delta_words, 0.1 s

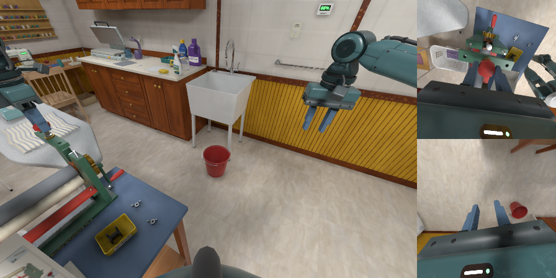R 316 271 405, -1 100 -1, -97 -1 26, 34. L -481 258 391, 0 100 1, 87 1 -49, 36. Base. Camera 624, 0 62 79, 100 0 0

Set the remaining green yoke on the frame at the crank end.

R right 1 L down 12 near 2 tipaway 0 close 35 B500500500
